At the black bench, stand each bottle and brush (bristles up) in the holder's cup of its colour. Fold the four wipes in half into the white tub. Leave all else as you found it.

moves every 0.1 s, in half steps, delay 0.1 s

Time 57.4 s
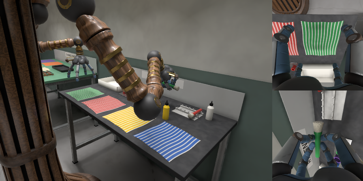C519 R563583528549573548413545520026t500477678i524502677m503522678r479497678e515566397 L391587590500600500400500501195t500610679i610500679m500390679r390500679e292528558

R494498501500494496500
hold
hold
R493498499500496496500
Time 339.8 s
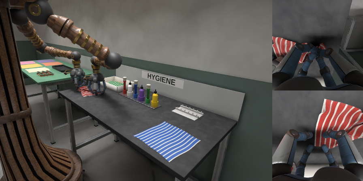C519 R420625597500600500502500600052t500464679i536500679m500536679r463500679e468539505 L373620617500600500400500502000t500501676i515499671m505487668r494491682e277537658

Rt500505500i494501500m500494500r506500500
Rt500505500i499501500m500494500r505500500
R503504498t500505500m500494500r506500500
Rt500505500m500493499r506500500
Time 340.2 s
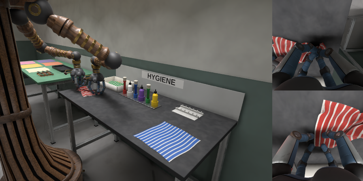C519 R420625597499600500502500600040t500471679i534499680m500531680r471500679e468539505 L373619617500600500400500502000t500501676i515499671m505487668r494491682e278537658

Rt500505500m500492499r506500500
Rt500505500r506500500
Rt500505500m499492499r506500500
Rt500505500m499492499r506500500
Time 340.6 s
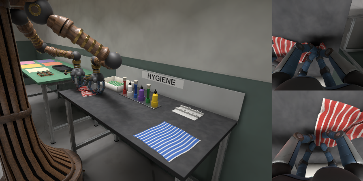C519 R420625597500600501502499600030t500478679i534500679m501528680r477500679e468539505 L373620618500600500400500502000t500501676i515499671m505487668r494491682e278537658

Rt500505499m499491498r507500499
Rt500505500m499490498r507500499
Rt500505500m499490498r506500499
Rt500504500m499491498r506500499
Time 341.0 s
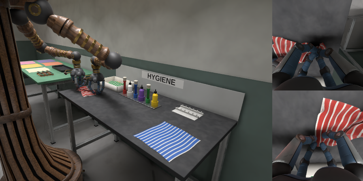C519 R420625597500600502502498600021t500483679i534500679m501524681r484500679e468539505 L373620618500600500400500502000t500501676i515499671m505487668r494491682e278537658

Rt500505500m499491499r505500500
Rt500505500m499491498r505500500
Rt500506500m499497498r506500500
Rt500507499r509500500
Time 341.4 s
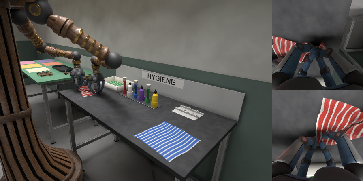C519 R420624597500600502502498600011t500488680i534500679m501519682r489500680e468539505 L373619618500600500400500502000t500501676i515499671m505487668r494491682e278537658

Rt500509500
Rt500512496i490500496m499486494r512499493
Rt500522485i473500487m499469483r531498481
Rt500532474i461500476m499455468r548498465
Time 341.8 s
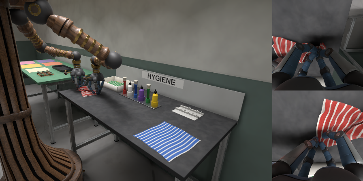C519 R421624597500600501502499600008t500492683i532500678m501520680r491502683e468539505 L373619617500600500400500502000t500501676i515499671m505487668r494491682e278537658

Rt500535472i467500478m498453463r552498460
Ri480499486m497454463r552499459
Ri486497491 L501498497
Rt500535474i492498496m495460467
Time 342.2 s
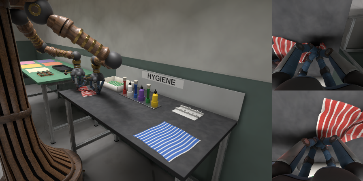C519 R421624597501600501502499600000t500492681i502502662m505511678r493502683e468538505 L373619617500600500400500502000t500501676i515499671m505487668r494491682e278537658

R497510499 L503500496
hold
Rm495460467 L502498499
L502498499
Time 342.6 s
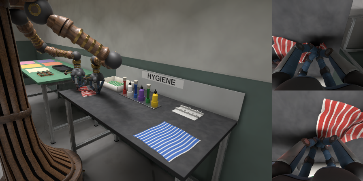C519 R421624597501600501502499600000t500492681i502502663m505511678r493502683e468539505 L374620617500600500400500502000t500501676i515499671m505487668r494491682e278537658

R496510500
L501500497
L502500499
R496510500 L502498499
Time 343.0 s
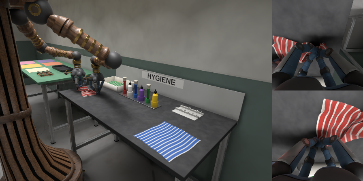C519 R421624597501600500502500600000t500492681i502501662m505510678r493502683e468539506 L374619617500600500400500502000t500501676i515499671m505487668r494491682e279537658

L502498499
R494510501 L501500497
L501500497
hold
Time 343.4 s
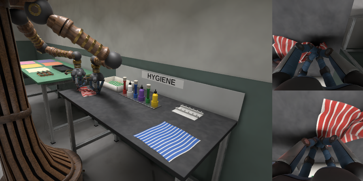C519 R420624597501600500502500600000t500492681i502501662m505509678r493502683e468539506 L375619617500600500400500502000t500501676i515499671m505487668r494491682e279537658

L502498499
R495510503
L502500499
R492510502 L502500499
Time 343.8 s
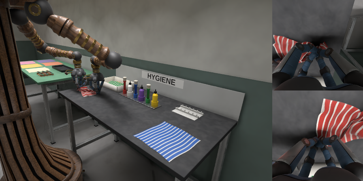C519 R420624597501600500502500600000t500492681i502501662m505509677r493502683e468539506 L375619617500600500400500502000t500501676i515499671m505487668r494491682e280537658

hold
L501500497
R493510504 L501500497e509496504
L502498499
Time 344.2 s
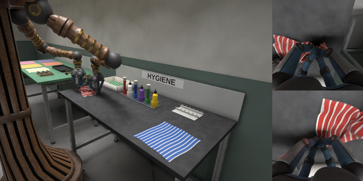C519 R420624597501600500502500600000t500492681i501501662m505509678r493502683e468539506 L375619617500600500400500502000t500501676i515499671m505487668r494491682e280538658

hold
R494510501 L500500500
hold
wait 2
R494508501
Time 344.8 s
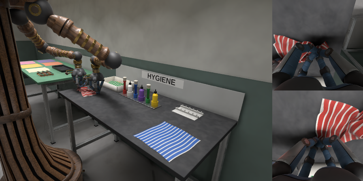C519 R420624597501600500502500600000t500492681i501501662m505509678r493502683e468539507 L376620617500600500400500502000t500501676i515499671m505487668r494491682e281537658

R494506501
R494502501
R496498500 L499498498
R497494499
R499490498e505490504
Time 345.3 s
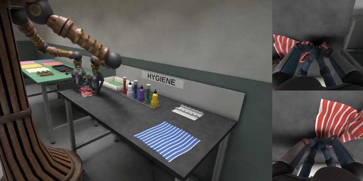C519 R419624598500600500502500600000t500493680i501502662m505509678r493504683e468539507 L376620617500600500400500502000t500501676i515499671m505487668r494491682e281537658

R501488497
R501486497
R498486497
R498486497
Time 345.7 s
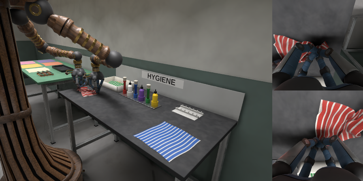C519 R419621598500600500502500600000t500494680i501502661m505510678r493504683e469537507 L376619617500600500400500502000t500501676i515499671m505487668r494491682e281537658

R499488498
R499488498
R499488498
R501492497
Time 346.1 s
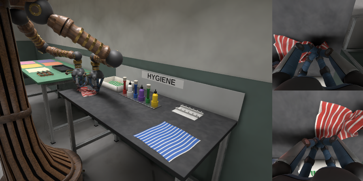C519 R419619598500600500502500600000t500494680i501502661m505509678r493504683e469536507 L376619617500600500400500502000t500501676i515499671m505487668r494491682e281537658

R501496497
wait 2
Rt500533476i493498498m496462468r549496462
Rt500519485i503498504m496476480r535496475
Rt500491497i522498513m496505495r503496491
Rt500471499i536498517m496527501r472496496
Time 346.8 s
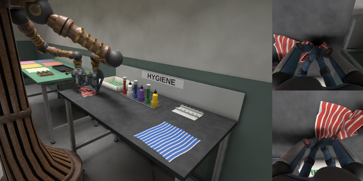C519 R419618598500600500502500600000t500494680i501502661m506510678r493504683e469536507 L376619617500600500400500502000t500501676i515499671m505487668r494491682e281537658

Rt500473501i537499518m496530503r466496498
Rt500479500m497522503r470498501
Rt500492500m498509501r486499501
hold
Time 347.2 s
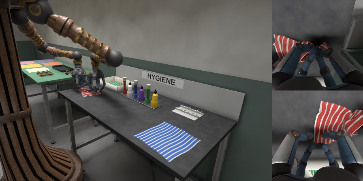C519 R419618598500600500502500600052t500465679i536500679m502537678r465500678e469536507 L376619617500600500400500502000t500501676i515499671m505487668r494491682e281537658

Rr499500500
R498498497
hold
R500498496
R500498496
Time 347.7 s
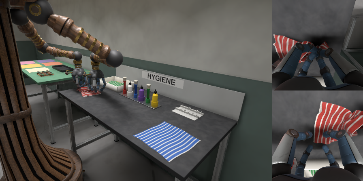C519 R419618598500600500502500600058t500461679i539500679m500539678r461500679e470536507 L376619617500600500400500502000t500501676i515499671m505487668r494491682e281537658

R500496496
R497496495
hold
R500498496
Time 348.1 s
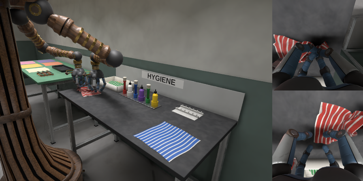C519 R419617597500600500502500600058t500461679i539500679m500539678r461500679e470536506 L376619617500600500400500502000t500501676i515499671m505487668r494491682e281537658

R500498496
R499498494
hold
R500498496
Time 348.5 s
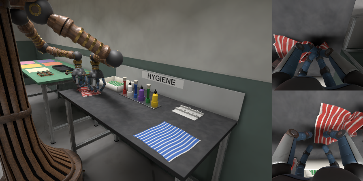C519 R419617597500600500502500600058t500461679i539500679m500539678r461500679e470536506 L376620617500600500400500502000t500501676i515499671m505487668r494491682e281537658

hold
R500498496
hold
R498498497
hold
R499498498
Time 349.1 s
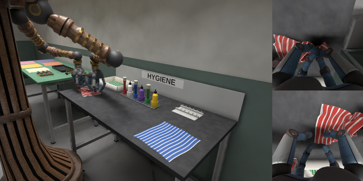C519 R419617596500600500502500600058t500461679i539500679m500539678r461500679e470536505 L376619617500600500400500502000t500501676i515499671m505487668r494491682e281537658

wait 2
R496500500
R492504502
R487508505
R485510506
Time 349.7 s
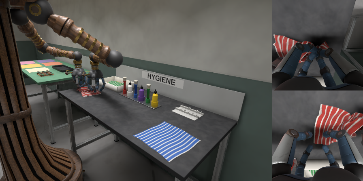C519 R418618597500600500502500600058t500461679i539500679m500539678r461500679e469536506 L376619617500600500400500502000t500501676i515499671m505487668r494491682e281537658

R485512506
R487514505
R490516503
R494518501
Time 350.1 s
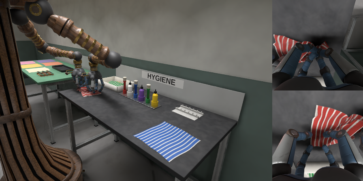C519 R415621598500600500502500600058t500461679i539500679m500539678r461500679e467538509 L376620617500600500400500502000t500501676i515499671m505487668r494491682e281537658

R497518499
R499514498e498500505
R499510498
R499508498
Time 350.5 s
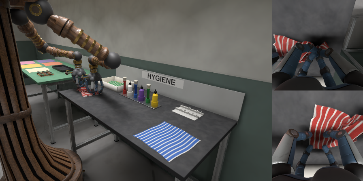C519 R414625599500600500502500600058t500461679i539500679m500539678r461500679e466540509 L376620617500600500400500502000t500501676i515499671m505487668r494491682e281537658

hold
hold
Rt500503500i498500500m500498500r502500500
Rt500505500i495500500m500496500r504500500
Rt500505500
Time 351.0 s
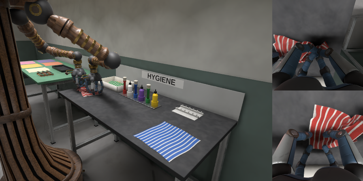C519 R414625599500600500502500600056t500462679i538500679m500538678r461500678e466540510 L376620617500600500400500502000t500501676i515499671m505487668r494491682e281537658

Rt500505500i495500500m500496500r505501500
Rt500505500i500501500m500496500r500501500
Rt500505500m500496501
Rt500505500m500496501
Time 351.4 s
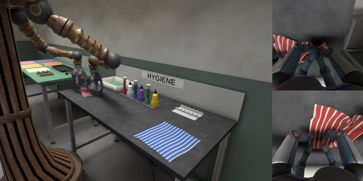C519 R414625599500600500502499600046t500468679i536500679m500534679r462499679e466540510 L376620617500600500400500502000t500501676i515499671m505487668r494491682e281537658

Rt500505500m500495500
Rt500505500m500494500
Rt500505500m500499499
Rt500506500
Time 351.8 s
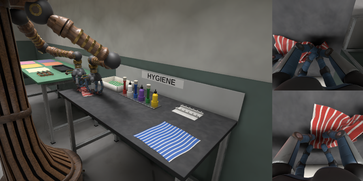C519 R414625599500600501502499600036t500475679i536500679m500531680r462500679e466540510 L376620617500600500400500502000t500501676i515499671m505487668r494491682e281537658

Rt500506500 L501498497
Rt500506499i500499500
Rt500506499
Rt500507499
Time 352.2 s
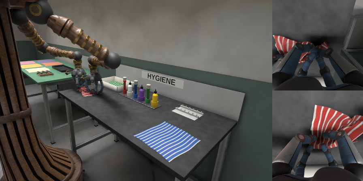C519 R414625599500600500502500600030t500481680i536501679m500530678r462501679e466540510 L376619617500600500400500502000t500501676i515499671m505487668r494491682e281537658

Rt500505500
Rt500505500
Rt500505499
Rt500506499
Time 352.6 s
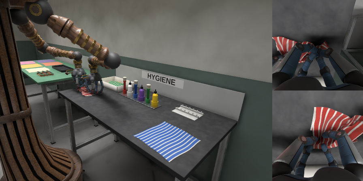C519 R414625599500600500502500600023t500488679i536500679m500530678r462500679e466540510 L376619617500600500400500502000t500501676i515499671m505487668r494491682e281537658

Rt500506499
Rt500505500
Rt500505501
Rt500508499i493500498m500493498r507500498
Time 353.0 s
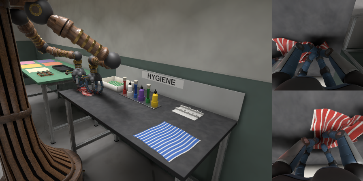C519 R414625599500600500502500600016t500495679i536500679m500530678r462500679e466540510 L376619617500600500400500502000t500501676i515499671m505487668r494491682e281537658

Rt500516488i475500488m500476488r525500489
Rt500526479i461500478m500463477r539500479
Rt500524479i465500477m500465475r535500478
Rt500525481i476501484m500466477r520500487
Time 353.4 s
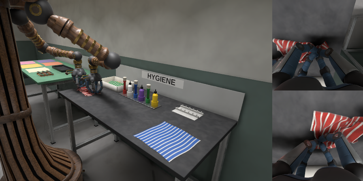C519 R414625599500600500502500600000t500502676i517499671m500521674r484500669e466540510 L376619617500600500400500502000t500501676i515499671m505487668r494491682e281537658

Rt500526482i478502486r518499488
hold
R499500498t500526482m500464476r519499488 L501500497
Rt500526482i478500485m500463475
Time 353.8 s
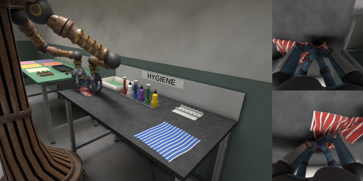C519 R414625599500600500502500600000t500504676i514500670m500522676r486502669e466540510 L376619617500600500400500502000t500501676i515499671m505487668r494491682e281537658

Rt500527481m500462474r520498487
Ri477499484 L501498497
Rt500527480m500461473
R497502499i476499484m500461472r521498486
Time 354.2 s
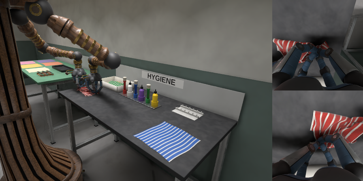C519 R414625599500600500502500600000t500504677i514501671m500523677r486502670e466540510 L376620617500600500400500502000t500501676i515499671m505487668r494491682e281537658

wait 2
L501498497
hold
L502500499
hold
R497502499 L501498497
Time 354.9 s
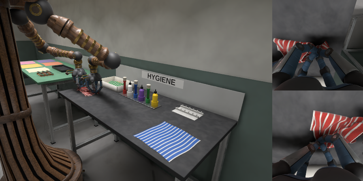C519 R414625599500600500502500600000t500504677i514501671m500523677r486502670e466540510 L377620617500600500400500502000t500501676i515499671m505487668r494491682e282537658

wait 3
L501500497
hold
R496502500
hold
L502498499
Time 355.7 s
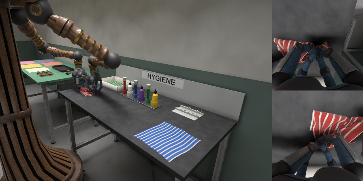C519 R414625599500600500502500600000t500504677i514501671m500523677r486502670e466540510 L377620616500600500400500502000t500501676i515499671m505487668r494491682e282537658

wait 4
R497500499
R497498499
R496496497m500461472
R498494497
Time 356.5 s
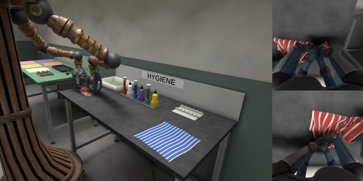C519 R414625600500600500502500600000t500504677i514501671m500523677r486502670e466540510 L377620616500600500400500502000t500501676i515499671m505487668r494491682e282537658

R501492497
R501490497
R499488498
R499486498
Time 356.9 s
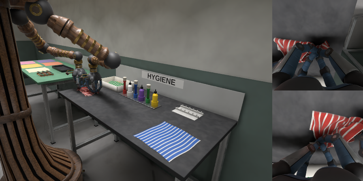C519 R414624600500600500502500600000t500504677i514500671m500523677r486502670e466539510 L377619616500600500400500502000t500501676i515499671m505487668r494491682e282537658

R501486497
R501486497
R499484498
R499486498
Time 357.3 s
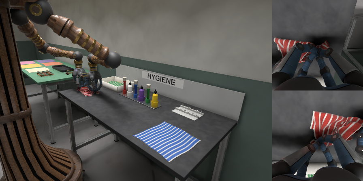C519 R414621599500600500502500600000t500504677i514500671m500523677r487503670e467539510 L377619616500600500400500502000t500501676i515499671m505487668r494491682e282537658

R501490497
R501492497
hold
hold
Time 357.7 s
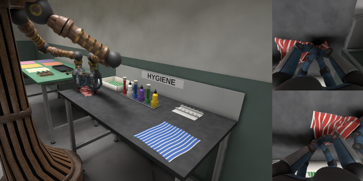C519 R414618599500600500502500600000t500504677i514500671m500523677r487503670e467538510 L377620616500600500400500502000t500501676i515499671m505487668r494491682e282537658

hold
R500490496 L500490496
R502480495500502500500 L498480497
R503470494 L498470497500502500500
R504462491500502500500e512482498 L498460497
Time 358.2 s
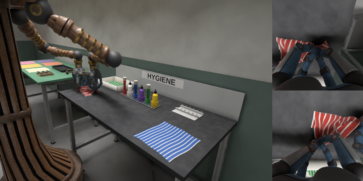C519 R414617599500600500502500600000t500504677i514500671m500523677r487503670e468537510 L377618616500600500400500502000t500501676i515499671m505487668r494491682e282537658

R507452487500502500500e516478496 L497450495500502500500
R507446484500504500500e517480493 L496442493501504502500
R509444479 L498442488501504502500
R509444475498504501500 L501442481500504500500
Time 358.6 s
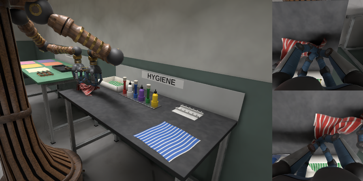C519 R415606597500600501505499600000t500504677i514500671m500523677r487503670e471533509 L376607616500600500400500505000t500501676i515499671m505487668r494491682e283533661

R509444470498504501500 L503444476500504500500
R510448465500504500500 L505448472
R511450462500504500500 L506450469500504500500
R511452462e518478474 L505450468e538484511
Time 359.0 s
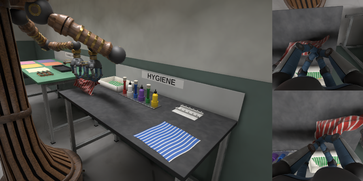C519 R417596592500600500507500600000t500504677i514500671m500523677r487503670e474530503 L377596612500600500400500507000t500501676i515499671m505487668r494491682e287531663

R510452460498504501500e518476474 L506452465501504502500e550456525
R510454456e518476471 L506456462e553452525
R508460452500504500500e528454473 L506460458500502500500e554460518
R507462450e530446472 L504462454500504500500e559452520
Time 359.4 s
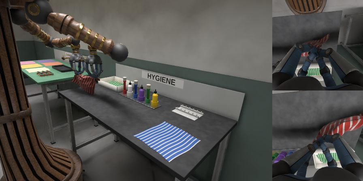C519 R420584582500600501510499599000t500504677i514501671m500523677r487503670e478525496 L378585604500600501401500510000t500501676i515499671m505487668r494491682e297523667

R507466446498502501500e521464463 L505466451e560462513
R506470444498502501500 L505470447498502501500e556488498
R506474444498502501500 L507472446498502501500e558488497
R505476442498504501500e514466456 L505476447500504500500e568462503
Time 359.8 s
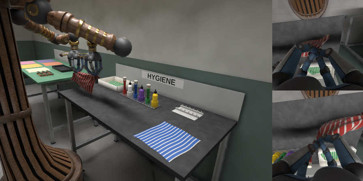C519 R421577571500600501512499599000t500504677i514501671m500523677r487503670e483517488 L380577594500600500401500512000t500501676i515499671m505487668r494491682e310517669

R504484441e521448456 L503484443e567470497
R500492443e512464452 L500492443e558498486
R497500449 L497502449e543514483
R496506459 L495508457
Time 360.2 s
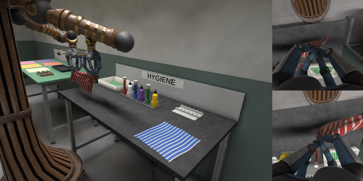C519 R422573558500600501514499599000t500504677i514501671m500523677r487503670e486509476 L381573581500600501401500514000t500501676i515499671m505487668r494491682e325512668

R497508470 L494508469
R496506480 L496506480
R497502490 L497502490
hold
